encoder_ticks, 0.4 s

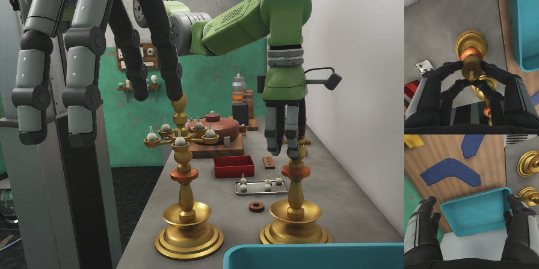R joints 46 -7 95 29 109 160 -27, 385 -513 342, 0 0 -100, 0 100 0, 126, tips 18 -74 147, 18 74 147, -18 74 147, -18 -74 147. L joints -39 17 37 51 132 131 -105, 481 -125 181, 1 0 -100, -11 -99 0, 23, tips 19 19 144, 18 -20 145, -18 -4 145, -18 4 145. Torso joints 817. Base. Camera 540 -766 391, -31 91 -27, 95 31 -6
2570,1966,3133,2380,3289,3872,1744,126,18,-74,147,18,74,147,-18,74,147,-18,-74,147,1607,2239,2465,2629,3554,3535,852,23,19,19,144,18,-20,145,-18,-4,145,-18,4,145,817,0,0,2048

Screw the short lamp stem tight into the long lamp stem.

2570,1965,3134,2380,3289,3872,1743,126,18,-74,147,18,74,147,-18,74,147,-18,-74,147,1606,2242,2461,2631,3552,3537,880,9,18,-23,116,18,37,97,-18,48,89,-18,-48,88,817,0,0,2048
